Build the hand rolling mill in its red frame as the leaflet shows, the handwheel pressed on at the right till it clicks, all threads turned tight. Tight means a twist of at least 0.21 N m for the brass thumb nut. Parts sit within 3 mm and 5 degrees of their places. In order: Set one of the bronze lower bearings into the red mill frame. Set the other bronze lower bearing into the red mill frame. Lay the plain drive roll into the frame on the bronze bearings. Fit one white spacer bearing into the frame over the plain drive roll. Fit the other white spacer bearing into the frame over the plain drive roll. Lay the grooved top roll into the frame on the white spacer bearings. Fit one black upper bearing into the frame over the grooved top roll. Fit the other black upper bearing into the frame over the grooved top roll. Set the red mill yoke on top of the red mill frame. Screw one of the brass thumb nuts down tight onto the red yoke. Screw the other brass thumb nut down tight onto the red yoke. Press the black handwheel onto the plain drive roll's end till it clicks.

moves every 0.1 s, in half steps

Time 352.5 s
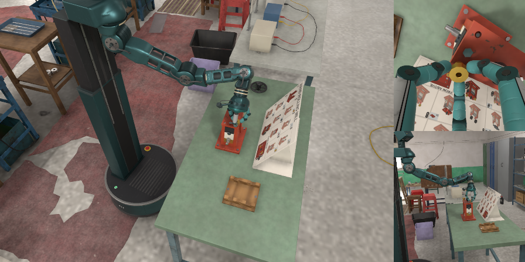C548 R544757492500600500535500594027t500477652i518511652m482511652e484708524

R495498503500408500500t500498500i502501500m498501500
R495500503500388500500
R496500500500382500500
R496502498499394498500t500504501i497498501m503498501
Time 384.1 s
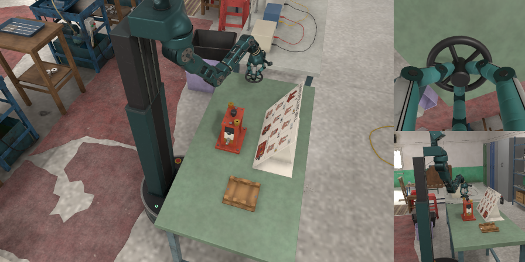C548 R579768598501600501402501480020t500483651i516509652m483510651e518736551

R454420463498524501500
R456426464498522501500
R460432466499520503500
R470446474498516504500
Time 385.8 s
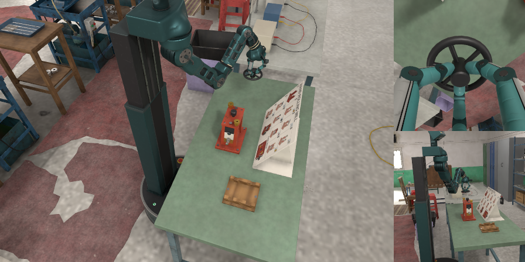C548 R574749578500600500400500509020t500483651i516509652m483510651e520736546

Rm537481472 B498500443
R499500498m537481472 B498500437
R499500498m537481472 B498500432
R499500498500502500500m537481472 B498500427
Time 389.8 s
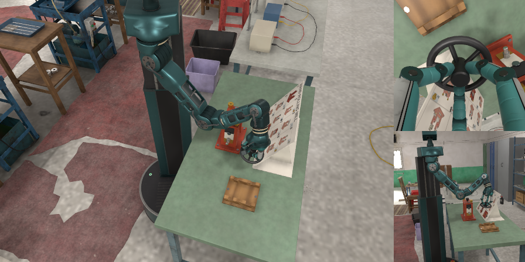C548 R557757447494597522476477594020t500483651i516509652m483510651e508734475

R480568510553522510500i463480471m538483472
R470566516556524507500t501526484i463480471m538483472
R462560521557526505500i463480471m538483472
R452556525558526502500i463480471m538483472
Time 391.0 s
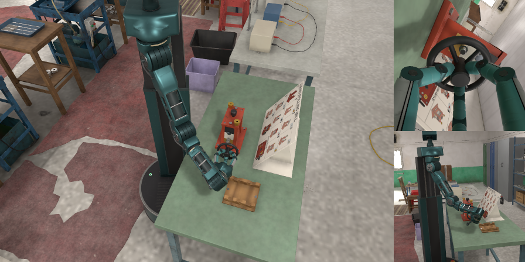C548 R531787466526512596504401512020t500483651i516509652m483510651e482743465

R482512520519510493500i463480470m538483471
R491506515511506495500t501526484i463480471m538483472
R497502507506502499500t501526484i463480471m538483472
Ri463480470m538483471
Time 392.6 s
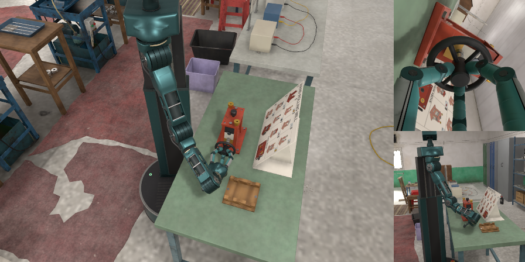C548 R529788471532498595500400498020t500483651i516509652m483510651e479745467

R509498525502500499500t501526484i462480470m538484472
R506498522t501526484i462480470m538484472
R505498520t501526484i462480470m538484472
R506500522t501526484i462480470m538484472
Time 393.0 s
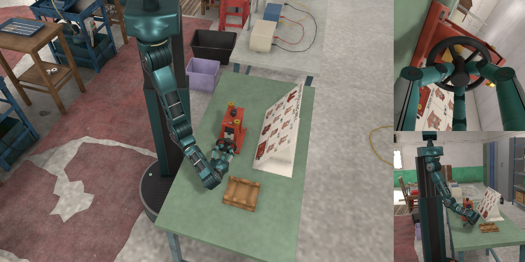C548 R530788476532498595499400498020t500483651i516509652m483510651e478747471

R508498524t501526484i462480470m538484472
R508498524t501526484i462480470m538484472
R505498516t501526484i462480470m538484472
Rt501526484i463480470m538484472
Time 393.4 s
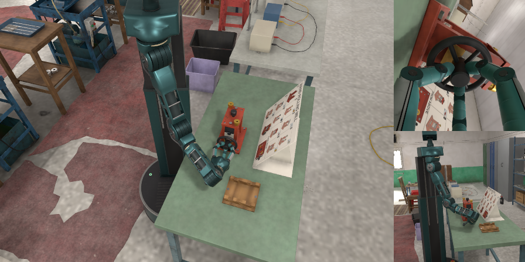C548 R531788479532498595499400498020t500483651i516509652m483510651e477749475

R501498506t501526484i463480471m538484472
Rt501526484i463480471m538484472
Rt501526484i463480471m538484472
R499498503t501526484i463480470m538484472
R498498497t501526484i463480470m538484472
R496498490t501526484i462480470m538484472
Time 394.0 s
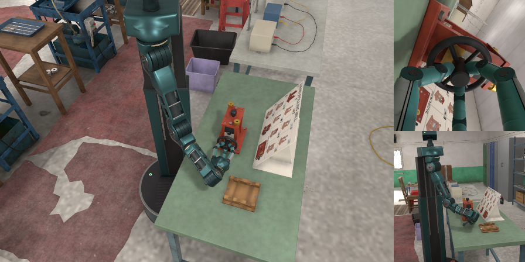C548 R531789479532497595499400497020t500483651i516509652m483510651e477749474

R494498487t501526484i462480470m538484472
R494498487t501526484i462480470m538484472
Rt501526484i462480470m538484472
Rt501526484i462480469m538484472
Rt501526484i462480469m538484472
Rt501526484i462480469m538484472
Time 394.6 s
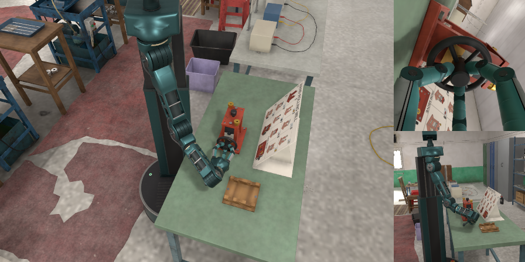C548 R531789478532497595499400497020t500483651i516509652m483510651e478748473

R498498497t501526484i462480469m538484472
R502498503t501522487i466482475m533484477
R500498504t500510495i484492492m516494493
R500498504t500499500i500500501m500500501
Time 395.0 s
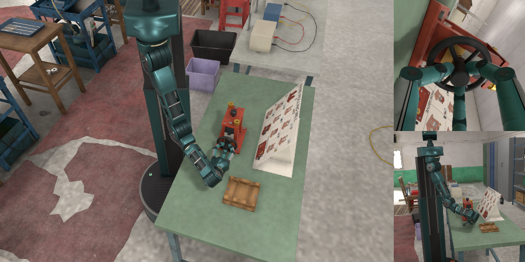C548 R531788478532497595499400497022t500482651i516509652m482510652e477748474

Rt500499500i501500500m499500500
Rt500499500i501501500m499501500
Rt500499499i501501499m499501499
Rt500496499i504502499m497502499
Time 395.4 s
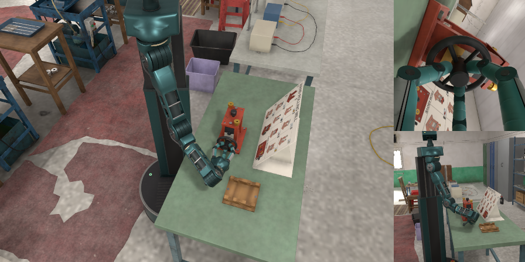C548 R531788479532497595499400497027t500479651i518511652m481511652e477748474

R501500502t500493501i507504500m494504500
Rt500492501
Rt500496501i504502500m497502501
R499500498
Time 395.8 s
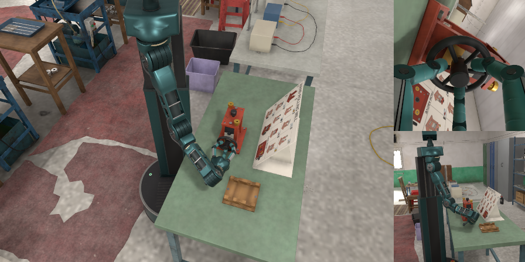C548 R531788479532497595499400497040t500472652i524514652m475514652e477748474

R493500485
R489500467
R485498453
R482494445
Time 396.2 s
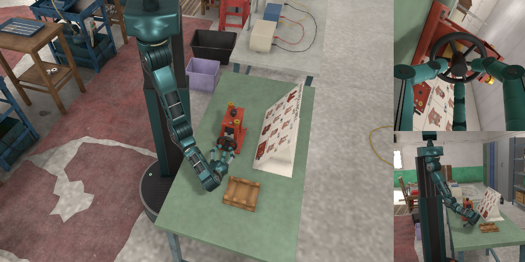C548 R529788473532497595499400497040t500472652i525514652m475514652e478746469

R481482443
R480470444
R482468452
R487474463
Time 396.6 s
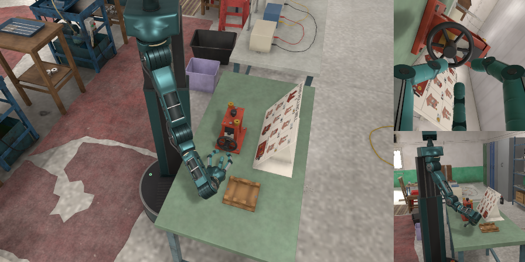C548 R525782460532497595499400497040t500472652i525514652m475514652e479742461

R493486481
R497494492
hold
hold
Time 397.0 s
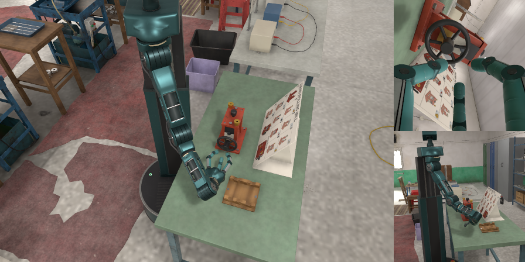C548 R524781459532497595499400497040t500472652i525514652m475514652e479740459

hold
hold
hold
hold
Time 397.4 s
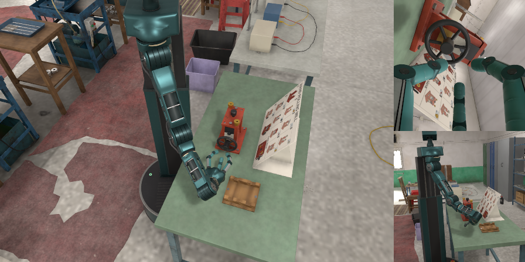C548 R524781459532497595499400497040t500472652i525514652m475514652e479740459

hold
hold
hold
hold
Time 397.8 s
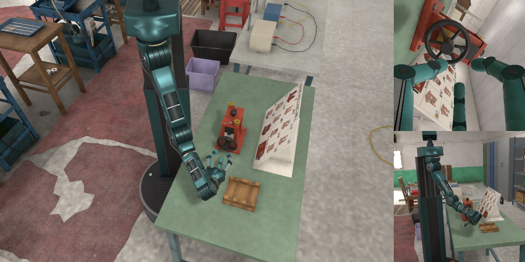C548 R524781459532497595499400497040t500472652i525514652m475514652e479740459

done
